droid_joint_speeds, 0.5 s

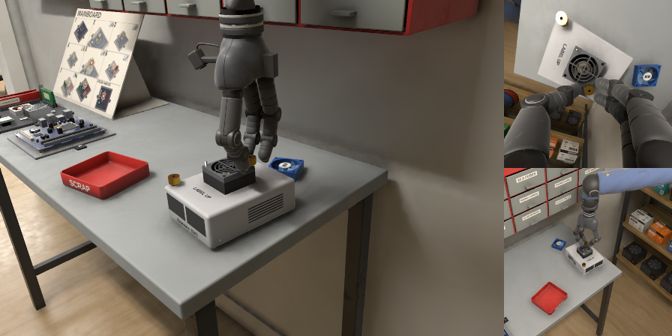R joints -34 118 25 107 -71 17 128, 653 -596 874, 1 0 -100, 100 -7 1, 23, tips 0 -23 177, 15 22 178, -15 22 178. Torso joints 537. Base. Camera 96 -845 1140, 83 36 -43, 38 -92 -5

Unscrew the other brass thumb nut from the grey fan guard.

[0.00, 0.00, 0.00, 0.00, 0.00, 0.00, 0.00, 0.95, 0.000, 0.018, 0.000, 0.000, -0.016, 0.003, 0.000, -0.014, 0.002, 0.000, 0.000, 0.000, 0.000]
